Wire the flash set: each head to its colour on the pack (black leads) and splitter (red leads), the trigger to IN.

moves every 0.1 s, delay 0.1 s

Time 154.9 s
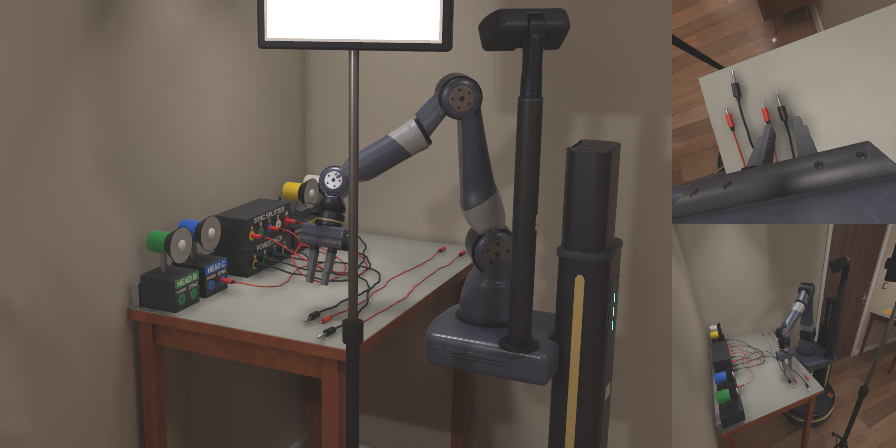C514 R489676787482593467412500548028e569570810

R500523494
R500512498
hold
hold
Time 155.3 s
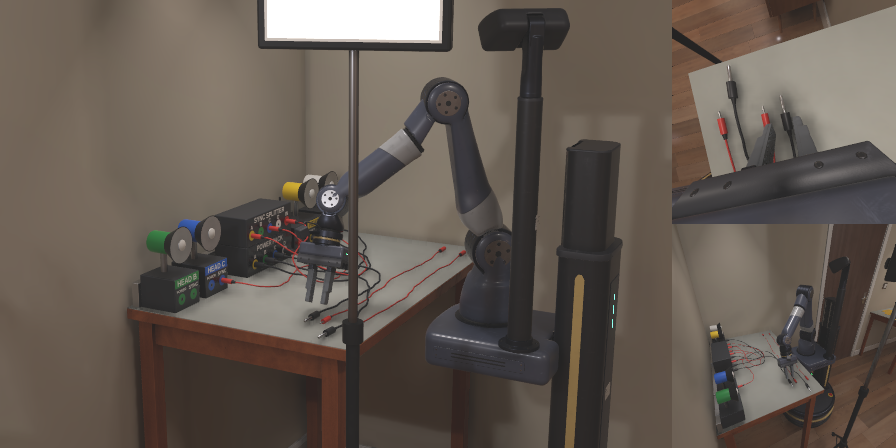C514 R488684784483593466411500545028e561573808

hold
hold
hold
R500500502
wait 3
R499505499501501500495
R498511499501503500500
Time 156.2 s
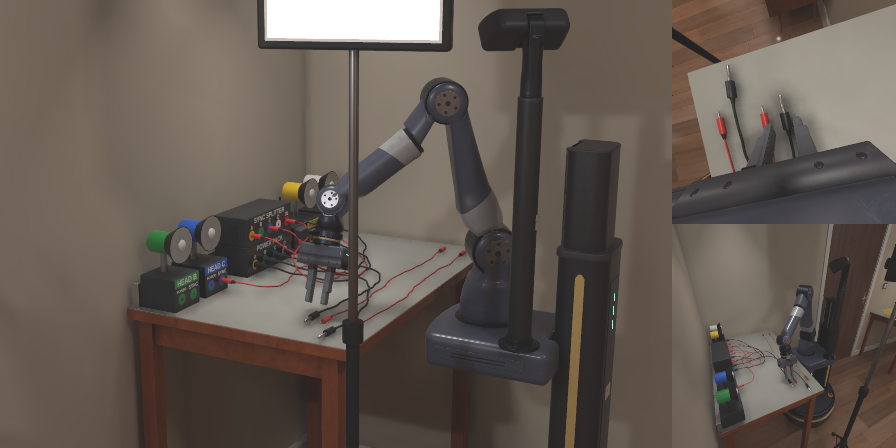C514 R488684784483593466411500545028e561573808

R498515499500503500500
R500515500500502501500
R500511501500501501500
R500507501
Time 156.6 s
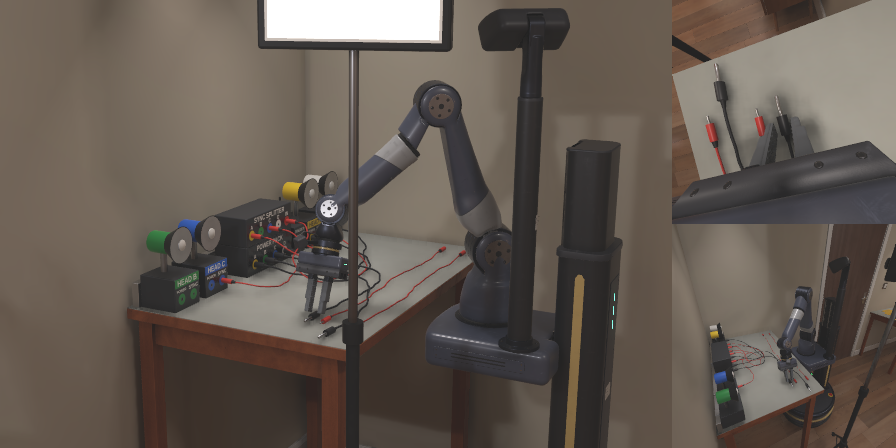C514 R487691783482593468412500548023e556574807

R501504501
R501501500500500500477
R501501500
hold
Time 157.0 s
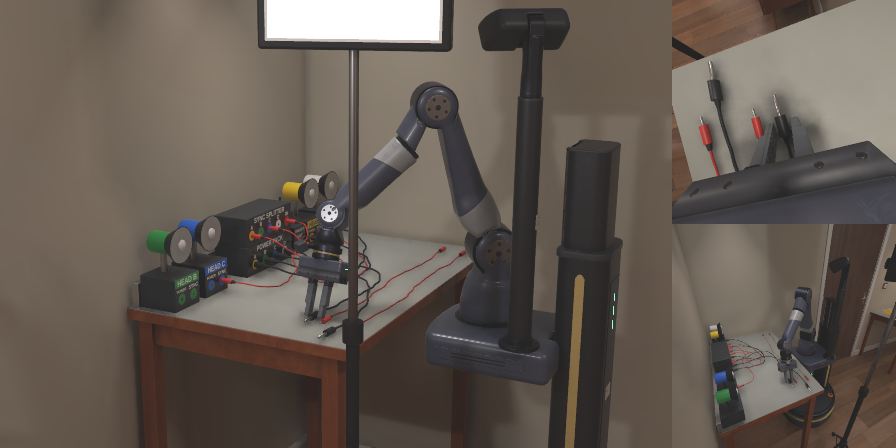C514 R487692783482593467412500548021e555575807

hold
R499500501
R499492502
R498482502500502500500
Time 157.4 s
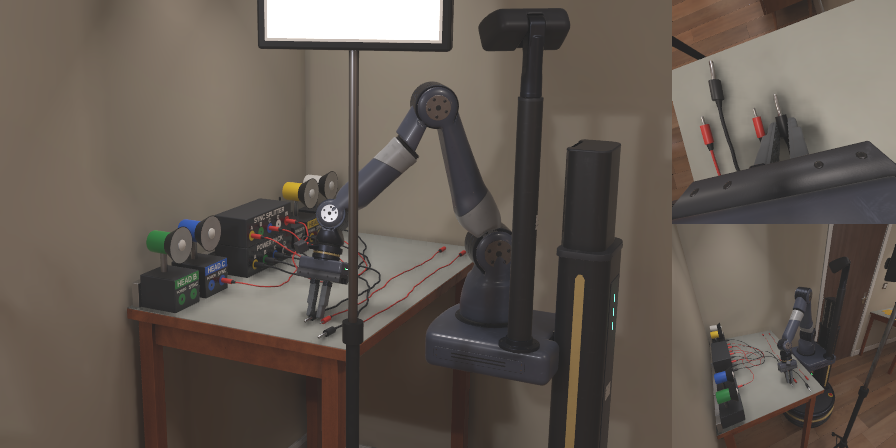C514 R487692783482593468412500548015e555575807

R495475504500508500500
R490471507500514500500
R484474511500520500500
R479477515500525500500
